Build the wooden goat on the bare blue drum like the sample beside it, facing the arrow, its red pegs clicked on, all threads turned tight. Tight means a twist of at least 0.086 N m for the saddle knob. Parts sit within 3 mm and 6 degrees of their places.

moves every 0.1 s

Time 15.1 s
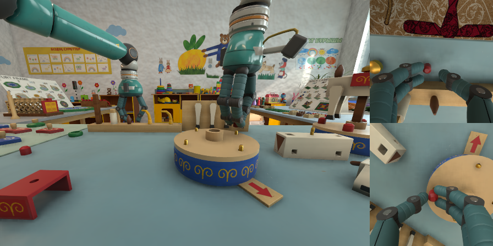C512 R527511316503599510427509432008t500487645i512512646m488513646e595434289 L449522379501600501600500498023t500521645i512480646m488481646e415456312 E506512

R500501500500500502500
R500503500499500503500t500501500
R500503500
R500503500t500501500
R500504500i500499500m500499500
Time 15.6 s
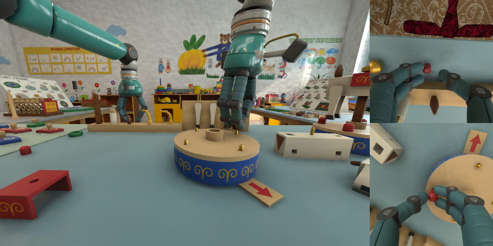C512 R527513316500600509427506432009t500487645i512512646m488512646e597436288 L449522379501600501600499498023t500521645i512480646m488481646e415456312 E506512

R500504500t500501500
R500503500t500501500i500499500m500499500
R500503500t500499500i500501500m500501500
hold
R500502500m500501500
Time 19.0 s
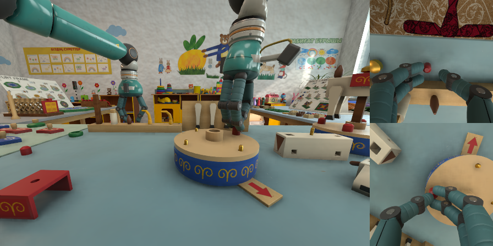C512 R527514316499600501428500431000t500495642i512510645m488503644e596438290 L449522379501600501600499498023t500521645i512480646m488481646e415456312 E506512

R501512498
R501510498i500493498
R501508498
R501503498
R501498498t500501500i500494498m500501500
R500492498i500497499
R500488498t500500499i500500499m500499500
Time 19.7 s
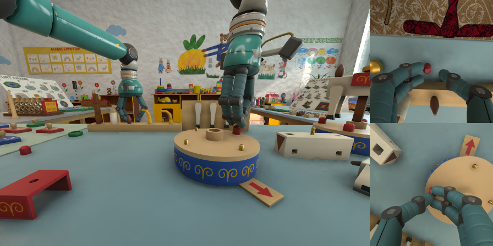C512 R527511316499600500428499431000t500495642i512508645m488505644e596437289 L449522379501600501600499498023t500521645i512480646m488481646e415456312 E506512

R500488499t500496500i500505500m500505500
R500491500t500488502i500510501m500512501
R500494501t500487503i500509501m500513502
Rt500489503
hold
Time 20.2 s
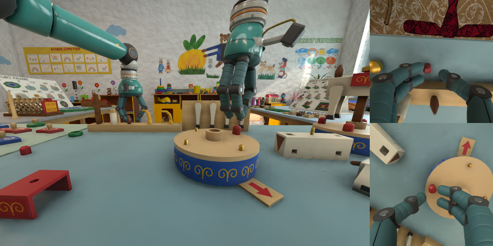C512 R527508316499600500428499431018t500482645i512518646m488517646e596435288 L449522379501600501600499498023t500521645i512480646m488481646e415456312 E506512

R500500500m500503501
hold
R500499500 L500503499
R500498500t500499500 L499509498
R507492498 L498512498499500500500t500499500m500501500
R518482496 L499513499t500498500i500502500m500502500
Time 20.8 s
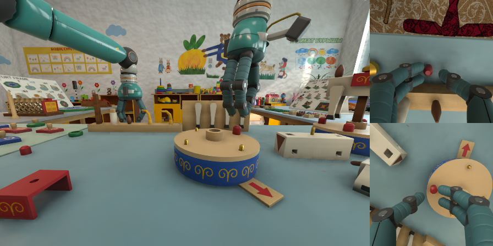C512 R530505315499600500428499431021t500480645i512518646m488519647e598435287 L449526378501600500600499498022t500520645i512480646m488481646e414457312 E506512

R531481492e526491477 L501509500t500496500i500504500m500504500
R544489489 L500504500m500504500
R546497489 Lt500496500i500504500m500504500
R538502491 Lt500496500i500504500m500504500
R524502495 Lm500504500
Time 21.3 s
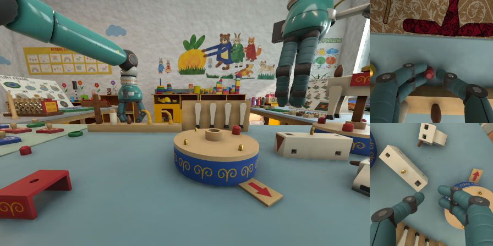C512 R551501310499600500428499431021t500480645i512518646m488519647e615435273 L449527379501600500600499498012t500515645i512485646m488486646e414459312 E506512

R509501498 Lt500499500i500500501m500501500
L500497500t500498499i500501499m500502499
L500487500t500497499
L500471500500502500500i500502500
L500458500500507500500i500501500m500501500
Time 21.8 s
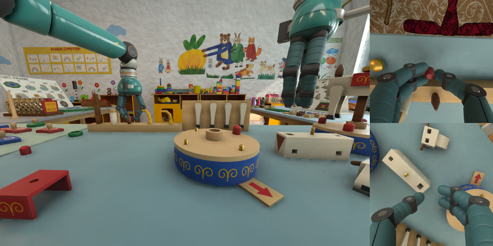C512 R552501310499600500428499431021t500480645i512518646m488519647e616436271 L449518378501600500600499495008t500513644i512486646m488488646e414456312 E506512

L505452495500513500500t500499500e501476495
L514452486500518500500e500473494
L526463474500521501500i500502500
L538482463500521501500
L544496457500519500500
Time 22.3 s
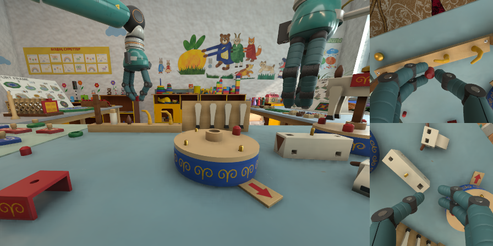C512 R552501310499600500428499431021t500480645i512518646m488519647e616436272 L463500365500600501592501460008t500513645i512487646m488488646e413444308 E506512

L546500455499519499500m500502500
L547501455499519500500t500498500
L547501455499518500500e514493503
L546503455499519499500i500502499e517494504
L546507455499519499500t500497499e521497506
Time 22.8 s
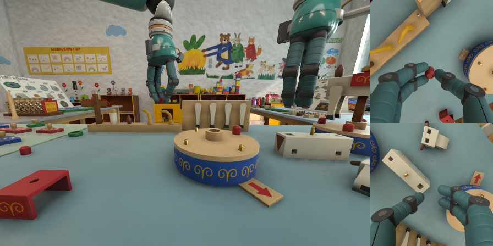C512 R552501310499600500428499431021t500480645i512518646m488519647e616436272 L489501340500600501571500430008t500513645i512487646m488488646e418441309 E506512

L545512456499519500500i500503499m500502499e527500508
L544516457500518500500e530504509
R501501500 L537520464500515499500e527507508
L525521475499511499500e520508506
L514517486499507500500e512507504
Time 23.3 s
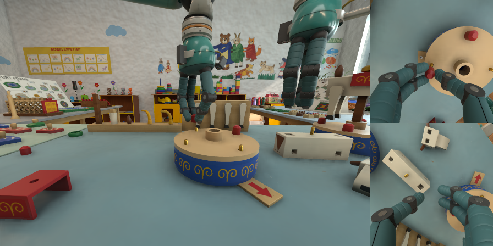C512 R552501310499600500428499431021t500480645i512518646m488519647e616436272 L508511321500600500549500413007t500513645i512488646m488489646e433443313 E506512

L505508494e505504502
hold
hold
L500500501
L500500502501500500500t500498499i500502499m500501500
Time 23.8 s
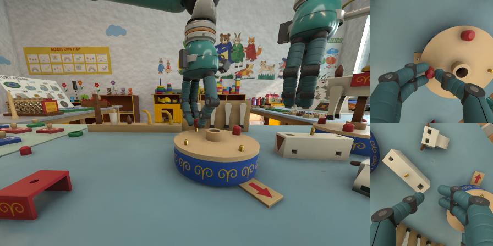C512 R552501310499600500428499431021t500480645i512518646m488519647e617436271 L509512320500600500548500412007t500513645i512488646m488489646e434444314 E506512

L499499503502500500500
L498498503502500501500
Lt500499500i500501500m500501500
L500501501
L500503500
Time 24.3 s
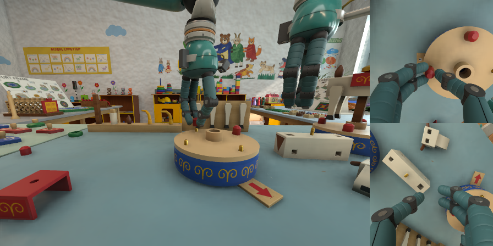C512 R552501310499600500428499431021t500480645i512518646m488519647e616436271 L508512321499600502548502412008t500513645i512487646m488488646e434444314 E506512

L500503500
L500503500
L500504500t500499500i500501500m500501500
L500504500t500500499i500500499m500499500
L500503500t500502500i500498500m500498500
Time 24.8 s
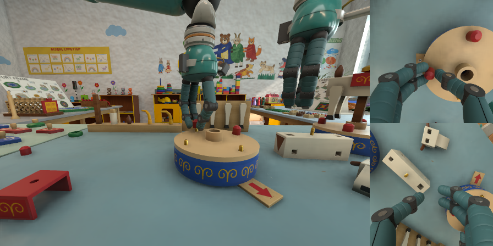C512 R552501310499600500428499431021t500480645i512518646m488519647e616436271 L508514321499600502548502412008t500513645i512487646m488488647e434445314 E506512

hold
L500501500
Lt500504500i500497500m500496500
Li500497500
hold
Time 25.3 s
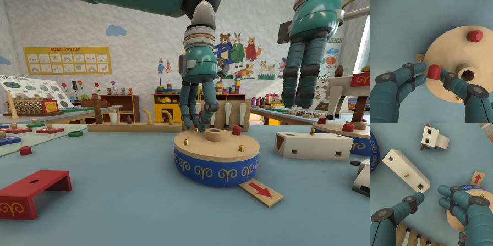C512 R552501310499600500428499431021t500480645i512518646m488519647e617436271 L508515321499600502548502412016t500518645i512484646m488484647e434445314 E506512

Lm500498500
hold
L500497499
L500493499499500499500
L500493499498500499500
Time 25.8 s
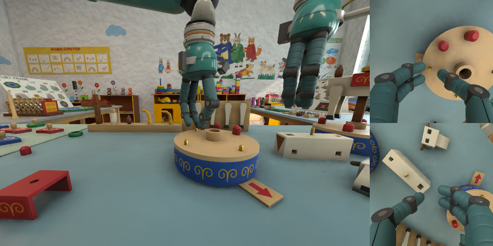C512 R552501310499600500428499431021t500480645i512518646m488519647e616436271 L508513321500600501548501412018t500518645i512483646m488483647e434444314 E506512

hold
L500499500
hold
hold
L483497499500496500500t500502500i500498500m500498500
R497500501i500501500 L464494499500491500500e465492491
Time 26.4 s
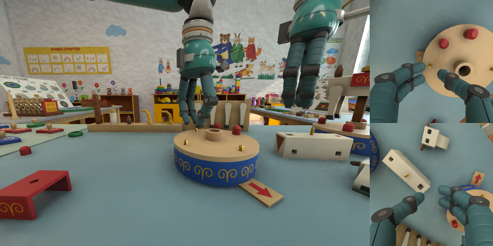C512 R552501310499600500428499431021t500480645i512518646m488519647e616436271 L505512321500600501550500413019t500519645i512483646m488482647e431444313 E506512

R484499506500498500500 L449492499500488499500t500502500e452492485
R469498512500496500500e474493523 L441491498500486500500e443494479
R456498518500495500500e462492531 L437492498500485500500e441497473
R448500522500495500500e454496535 L436494498500485500500e443499468
R448506521500494500500e453501533 L436497498500485501500e446502464
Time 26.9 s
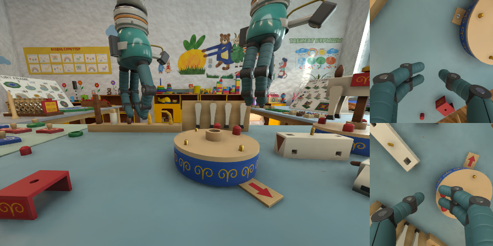C512 R534501317499600500433499426022t500480645i512519646m488519647e601433285 L473507320501600501571500430022t500520645i512481646m488481647e400441300 E506512

R454513518501494500500e457506527 L436499498500485501500e450505460
R470519512501496500500 L437502498500485500500e454507456
R486521506 L437504498500485500500
R496513502 L437509498499485501500
L438513498499485501500
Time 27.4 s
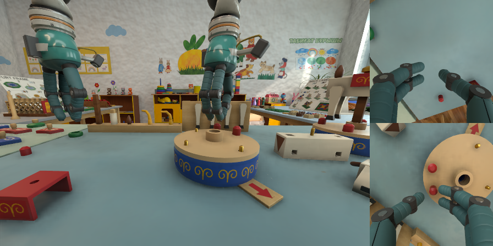C512 R519510323500600500437500422022t500480645i512519646m488519647e587437294 L437510319501600501588500453022t500521645i512481646m488481647e376446275 E506512

R500500500 L441515498500486501500
L448517498501487501500
L465520499500491500500
L482522500500496500500
L494515500500498501500
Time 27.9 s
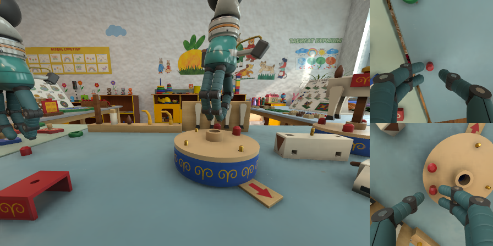C512 R519510323500600500437500422022t500480645i512519646m488519647e587437294 L414520318500600501596500471022t500521645i512481646m488481647e368449259 E506512

hold
hold
hold
R500506500 L500500500
R500512499t500501500i500498500m500499500
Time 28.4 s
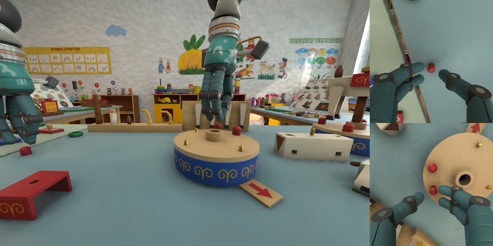C512 R519511323500600500437500422022t500480645i512519646m488519647e587438294 L414521318500600501596501472022t500521645i512481646m488481647e368449260 E506512

R499514499t500503499m500497499
R499512500t500501500m500499500
R500507500t500502499m500497499
Rt500499500i500501500m500501500
Rt500502500i500498500m500498500
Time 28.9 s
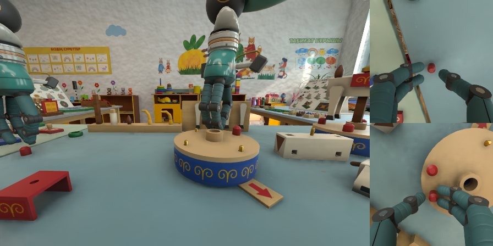C512 R519516323500600500437500422017t500482645i512517646m488517646e587440295 L413521318500600501596501472022t500521645i512481646m488481647e368449259 E506512

Rt500501501m500498500
Rt500503501i500496500m500496500
Rt500503500i500496500m500496500
Rt500502500i500499500m500500501
Rt500503499i500498500m500498500
Rt500502500i500498500
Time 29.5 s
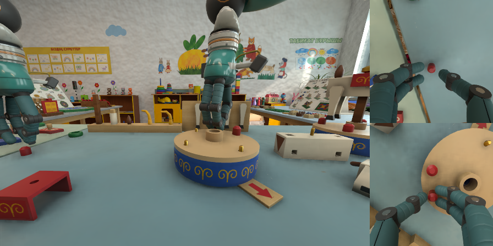C512 R519516323500600500437500422011t500486645i512514646m488513647e587440295 L413521318500600501596501472022t500521645i512481646m488481647e368449259 E506512

Rt500502499
Rt500502499m500497499
R500498500
R500489500
R499480500i500499499
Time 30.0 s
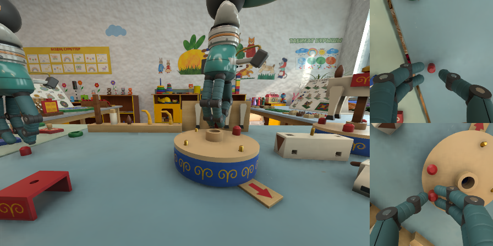C512 R519512323499600500437500422008t500487644i512513646m488512646e587439295 L413521318500600501596501472022t500521645i512481646m488481647e368449259 E506512

R493477500
R487481499e487489500
R478492498t500502500i500499500e480493504
R472504498e475500508
R478513499e480505508
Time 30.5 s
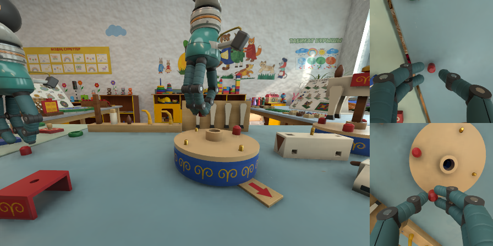C512 R509508322500600500437500422008t500487645i512512646m488512646e579436296 L413521318500600501596501472022t500521645i512481646m488481647e368449259 E506512

R490517499
R497511500
R499504500
hold
hold
R500501500499500501500
